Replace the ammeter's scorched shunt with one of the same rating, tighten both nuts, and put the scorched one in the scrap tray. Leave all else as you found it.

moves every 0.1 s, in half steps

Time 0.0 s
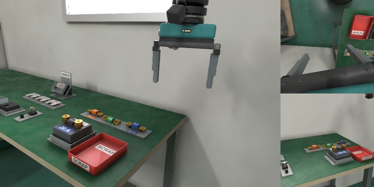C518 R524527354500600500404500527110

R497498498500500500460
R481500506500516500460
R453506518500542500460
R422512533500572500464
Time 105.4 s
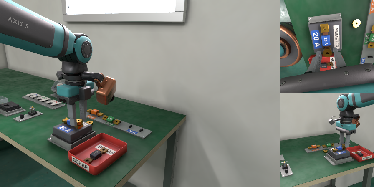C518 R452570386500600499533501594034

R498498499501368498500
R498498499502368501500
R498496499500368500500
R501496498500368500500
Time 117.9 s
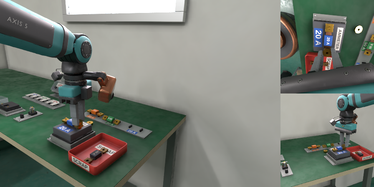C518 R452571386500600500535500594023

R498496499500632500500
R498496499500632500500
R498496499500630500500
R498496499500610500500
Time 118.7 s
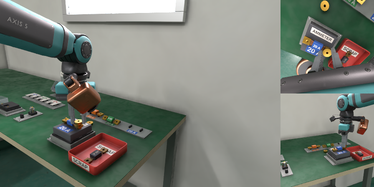C518 R452571386500600500599500515023

hold
hold
R498496499500500500511
hold
hold
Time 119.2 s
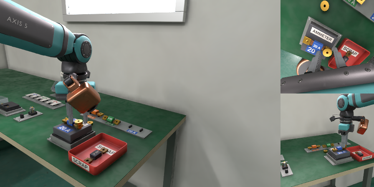C518 R452570386500600500599500515034

hold
R500498497500492500500
R500498497500454500500
R500498497500410500500
R500498500500378500500
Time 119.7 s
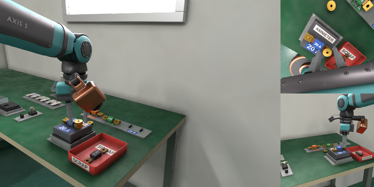C518 R452570386500600499592501539034

R500498500500370500500
R498498499500368500500
R500498497503368500500
R500498497503368500500
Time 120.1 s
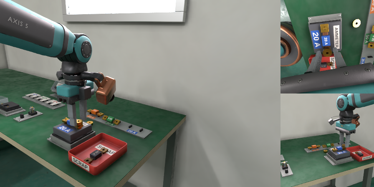C518 R452571386500600499533501594034

R500498497502368501500
R498498499500368500500
R498496499500368500500
R498496499501368498500
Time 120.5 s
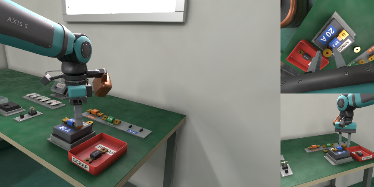C518 R452571386500600500452500588034

R500496497500368500500
R501498498500368500500
R501498498500370500500
R500498500502370501500
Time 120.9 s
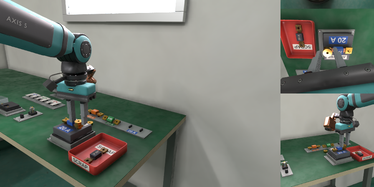C518 R452570386501600500403501523034

R498498499502368501500
R498498499500368500500
R500498497500368500500
R500496497500368500500
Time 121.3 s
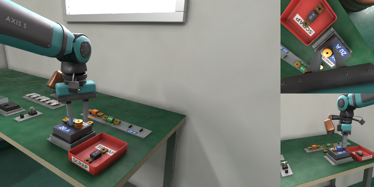C518 R452570386500600501417501444034

R500496497499368502500
R498498499500368500500
R498498499498374499500
R498498499500402500500
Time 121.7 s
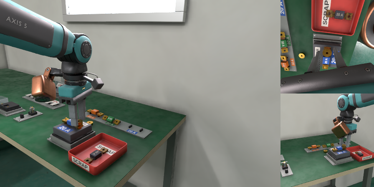C518 R452570386500600501486501401034

R498496499500436500500
R500498500500470500500
hold
hold
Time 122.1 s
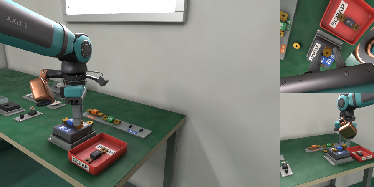C518 R452570386500600500515500401034

R500498497500500500466
hold
hold
hold
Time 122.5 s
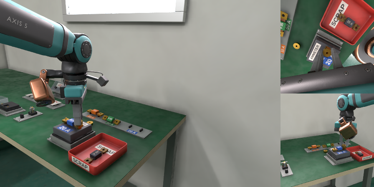C518 R452570386500600500515500401023

R500498497500508500500
R500498497500542500500
R500498497500580500500
R500498497500608500500
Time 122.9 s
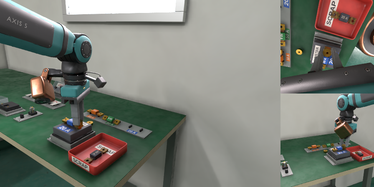C518 R452570386500600500493500400023

R498498499500616500500
R498498499500618500500
R500498497500618500500
R500498497500618500500
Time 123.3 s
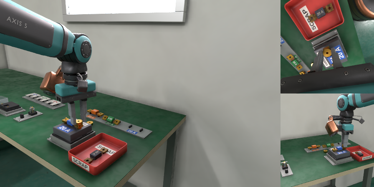C518 R452570386500600500421500438023

R500498497500618500500
R500498497500618500500
R500498497500618500500
R500498497500616500500
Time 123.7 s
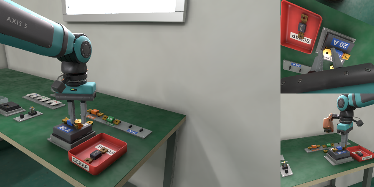C518 R452570386500600500400500508023

R500498497500616500500
R500498497500616500500
R500498497500618500500
R500498497500618500500
